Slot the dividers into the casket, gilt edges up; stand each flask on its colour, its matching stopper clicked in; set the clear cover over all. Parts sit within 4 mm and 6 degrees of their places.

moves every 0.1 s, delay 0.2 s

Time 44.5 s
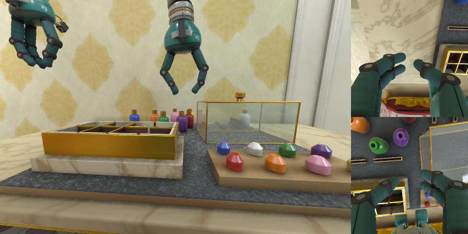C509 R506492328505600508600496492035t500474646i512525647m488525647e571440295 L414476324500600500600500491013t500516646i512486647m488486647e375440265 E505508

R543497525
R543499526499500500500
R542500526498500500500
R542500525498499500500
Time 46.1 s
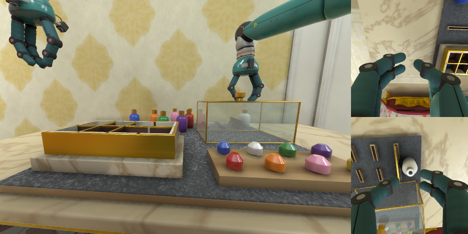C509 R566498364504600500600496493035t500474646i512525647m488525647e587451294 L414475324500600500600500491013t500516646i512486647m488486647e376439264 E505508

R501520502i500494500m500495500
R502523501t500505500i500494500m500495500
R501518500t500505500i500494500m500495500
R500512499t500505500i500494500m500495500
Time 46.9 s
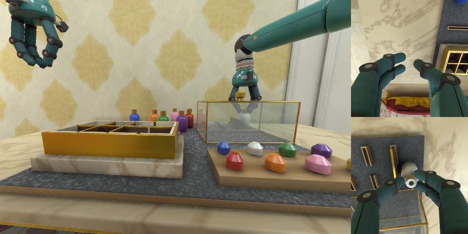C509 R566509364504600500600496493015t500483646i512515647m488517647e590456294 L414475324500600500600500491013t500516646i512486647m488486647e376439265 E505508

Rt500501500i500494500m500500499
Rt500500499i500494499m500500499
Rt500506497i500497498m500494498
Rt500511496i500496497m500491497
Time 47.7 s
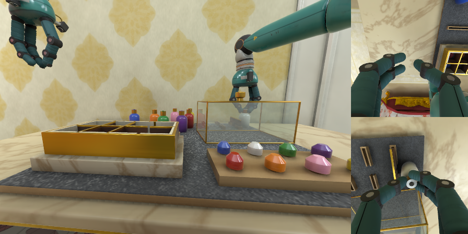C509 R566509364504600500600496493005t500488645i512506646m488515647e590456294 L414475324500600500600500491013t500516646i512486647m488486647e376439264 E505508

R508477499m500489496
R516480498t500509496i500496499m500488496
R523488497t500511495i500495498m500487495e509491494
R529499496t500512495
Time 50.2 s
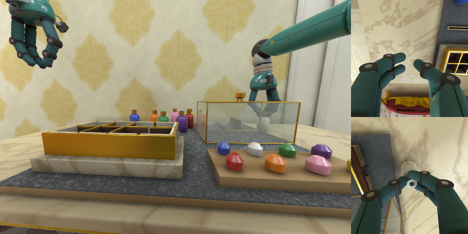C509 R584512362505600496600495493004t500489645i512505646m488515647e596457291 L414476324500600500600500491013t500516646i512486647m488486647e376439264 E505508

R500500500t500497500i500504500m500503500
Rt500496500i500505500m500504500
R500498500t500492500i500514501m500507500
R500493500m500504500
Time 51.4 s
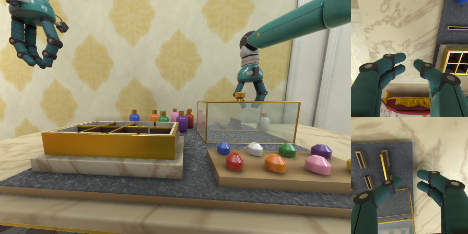C509 R570504368505600500600495494025t500478645i512521647m488521646e587454294 L414476324500600500600500491013t500516646i512486647m488486647e376439264 E505508

R483505507503500501500
R493502503
hold
R500500500
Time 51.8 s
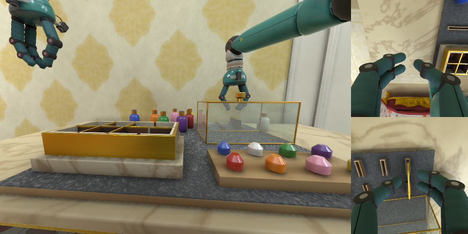C509 R559507372504600504600496494025t500478645i512521647m488521646e578456298 L414476324500600500600500491013t500516646i512486647m488486647e376439264 E505508

hold
R501502500t500504500i500496500m500496500
R501511499t500505500i500495500
R501521498499501499500i500495500m500496500
R501524498t500505500i500495500m500496500
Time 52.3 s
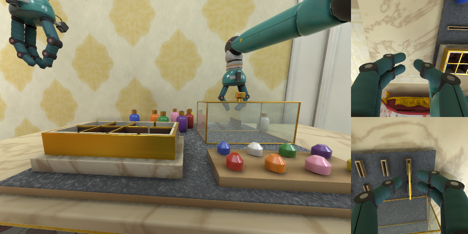C509 R559508372504600504600497494022t500480645i512519647m488519646e578456298 L414476324500600500600500491013t500516646i512486647m488486647e376439264 E505508

R499521500500500500500t500505500i500495500m500496500
R500514500t500505500i500495500m500496500
R500507500t500505500i500495500m500496500
R500503500t500505500i500495500m500496500
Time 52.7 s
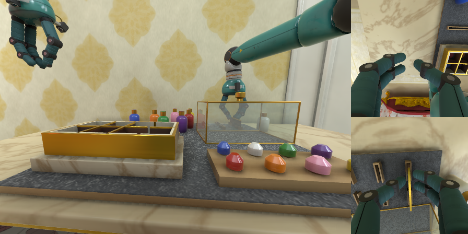C509 R559517371505600503600496493011t500486645i512513647m488514646e580460298 L414476324500600500600500491013t500516646i512486647m488486647e376439264 E505508

Rt500505500i500494500m500495500
Rt500505500i500494500m500495500
R500499500t500499500i500499499m500495500
R500496500t500503498i500496498m500499499
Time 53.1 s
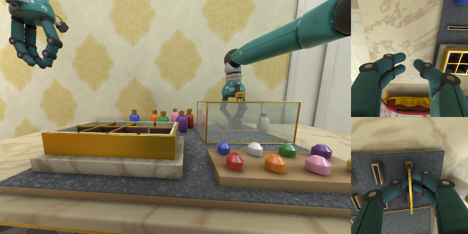C509 R559519371504600503600496493001t500491646i512509648m488510647e580461298 L414476324500600500600500491013t500516646i512486647m488486647e376439264 E505508

R500490500t500508496i500493497m500496498
R500479500t500514494i500490496m500493496
R500468500t500514493i500489495m500491496
R499458500501500500500t500513494i500489495
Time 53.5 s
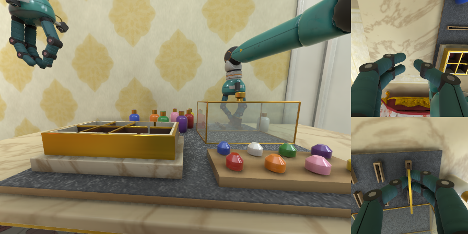C509 R559515371504600503600496493000t500491645i512508647m488509646e580460298 L414476324500600500600500491013t500516646i512486647m488486647e376439264 E505508

R499453499502500500500
R495452495502500500500
R490455491
R482463484499500499500
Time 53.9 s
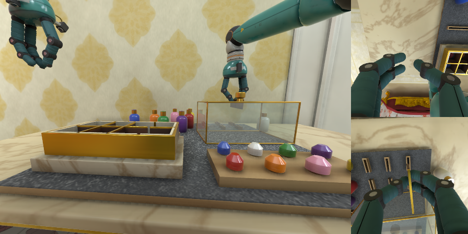C509 R559497371504600506600496493000t500492645i512508647m488509646e578452297 L414476324500600500600500491013t500516646i512486647m488486647e376439264 E505508

R474472478497500499500
R469481473
R465489469e509487493
R463496467
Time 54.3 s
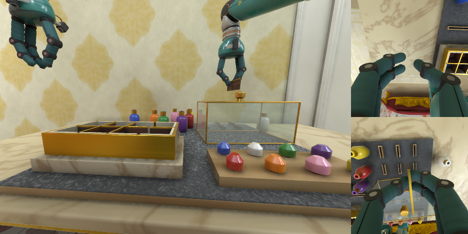C509 R551483365505600504600495493000t500492645i512507647m488509646e576443295 L414476324500600500600500491013t500516646i512486647m488486647e376439264 E505508

R462501467
R462505468
R462508468
R463510468500500500500
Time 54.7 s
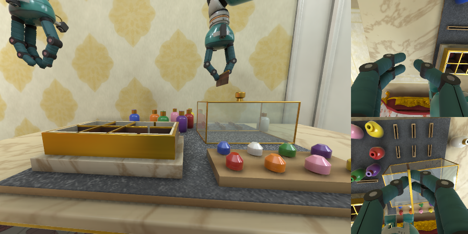C509 R533480349505600504600496493000t500492645i512507647m488509646e580439292 L414476324500600500600500491013t500516646i512486647m488486647e376439264 E505508

R463512468
R463514468
R464515469
R464516470
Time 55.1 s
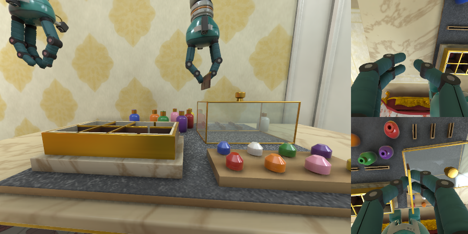C509 R516484334505600504600496493000t500492645i512507647m488509646e578439293 L414476324500600500600500491013t500516646i512486647m488486647e376439264 E505508

R464517469
R464518470e478501504
R465519471500501500500e476500503
R469518473
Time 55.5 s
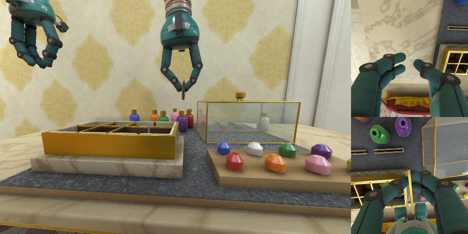C509 R500492320504600504600496493000t500492645i512507647m488509646e570440295 L414476324500600500600500491013t500516646i512486647m488486647e376439264 E505508

R473517477500500500500
R481513484
R489509490
R495504496
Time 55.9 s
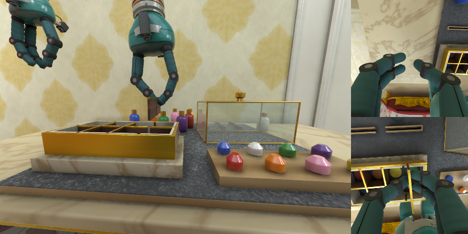C509 R487500309505600504600495493000t500492645i512507647m488509646e560441296 L414476324500600500600500491013t500516646i512486647m488486647e376439264 E505508

hold
Rm500490495
hold
hold
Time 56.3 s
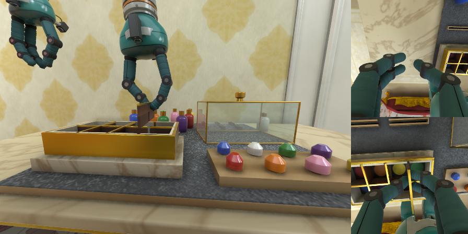C509 R485501307505600504600495493000t500492645i512507647m488509646e557441296 L414476324500600500600500491013t500516646i512486647m488486647e376439264 E505508

R501503501500502499500
R501505502499504497500
R500507501499503498500
R500507500
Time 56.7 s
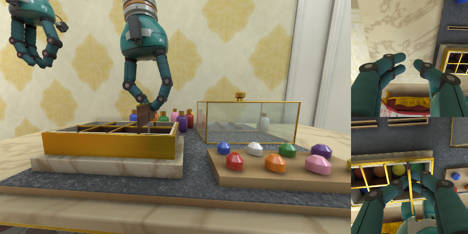C509 R485502307505600503600495491000t500492645i512508647m488508646e557442296 L414476324500600500600500491013t500516646i512486647m488486647e376439264 E505508

R501507500
R501506500
R500504500
hold
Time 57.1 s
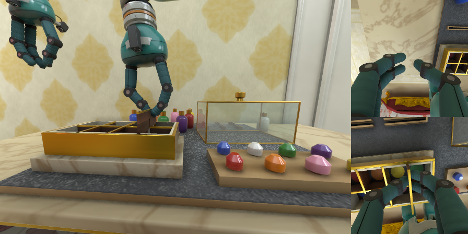C509 R485505307507600502599493489000t500492645i512507647m488508646e556443297 L414476324500600500600500491013t500516646i512486647m488486647e376439264 E505508

hold
hold
R500503500
R501507501
R501509501
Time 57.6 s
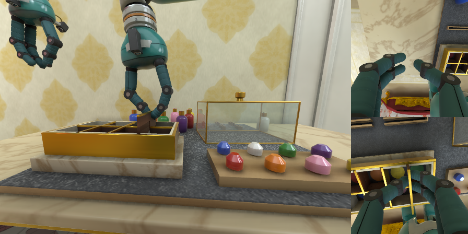C509 R485506307507600502599493489000t500492645i512507647m488508646e556444297 L414476324500600500600500491013t500516646i512486647m488486647e376439264 E505508

R501509500
R500510500
R500511500
R501508500
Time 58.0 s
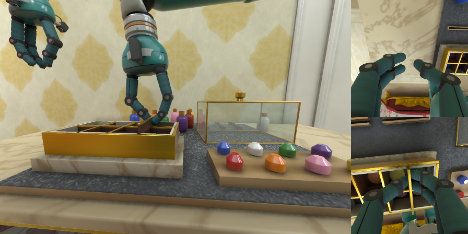C509 R485510307507600502599493489000t500492645i512507647m488508646e556445298 L414476324500600500600500491013t500516646i512486647m488486647e376439264 E505508

R501505500
hold
hold
hold
